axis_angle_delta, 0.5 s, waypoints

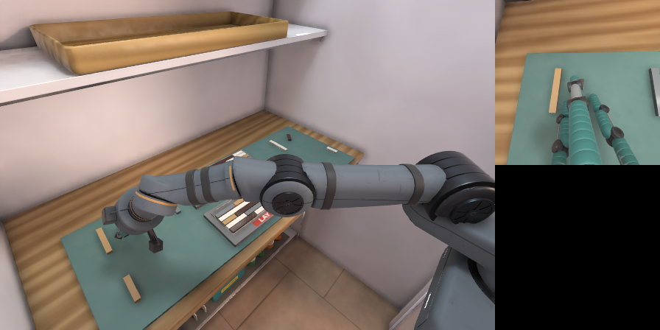R 791 384 59, 65 14 -75, 55 -77 33, 41. Camera 256 472 612, 54 -58 -61, -71 -70 4

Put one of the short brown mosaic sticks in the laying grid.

position: 2.5 0.5 -2.2; rotation: 0.07 -0.02 -1.00 0.9
